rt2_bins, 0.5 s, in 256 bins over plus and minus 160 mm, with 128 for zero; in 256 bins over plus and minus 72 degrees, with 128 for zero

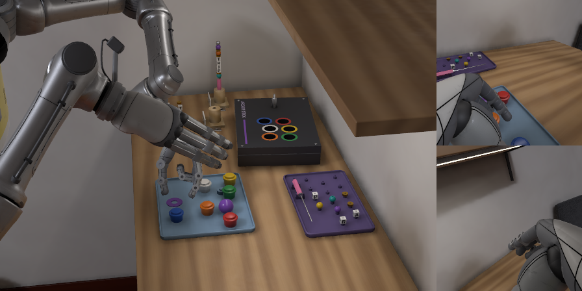R 534 -351 1123, 60 45 -66, 61 -79 2, 104, tips 9 -10 133, 25 112 135, 7 113 135, -11 113 131. L 498 -37 831, -19 -59 -78, -96 27 3, 28, tips 14 -20 134, 16 -82 136, 7 -47 80, -11 -43 72. Base. Camera 488 -1433 1680, 6 88 -47, 100 -9 -2

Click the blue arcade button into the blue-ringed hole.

0 128 128 128 128 128 128 0 128 128 128 128 128 128 128 128 128 128 128 128 123 118 101 128 128 128 194 128 126 128 128 130 129 128 128 128 128 128 128 128 128 128
